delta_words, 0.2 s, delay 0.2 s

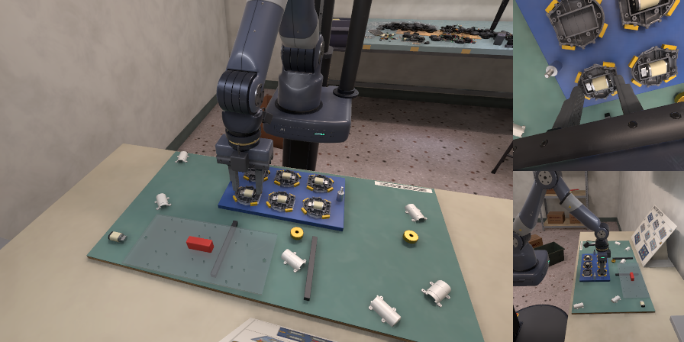R -32 421 461, 1 100 -1, 97 -1 -26, 45. Base. Camera 476, -2 63 77, 100 3 0

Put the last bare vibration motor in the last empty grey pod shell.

R left 46 up 11 near 18 cw 15 B500500500
